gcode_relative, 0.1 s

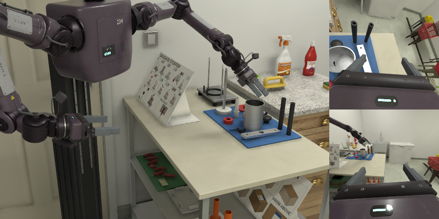R 340 -283 336, 54 83 -14, 84 -53 12, 110. L 538 495 228, 70 10 -71, 50 -78 39, 105. Base. Camera 1037 -1069 821, -50 78 -39, 84 54 0

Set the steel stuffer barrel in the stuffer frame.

T2 G91 G1 X-8.2 Y16.4 Z-3.0 A3.5 B0.0 C-6.8 S105.0
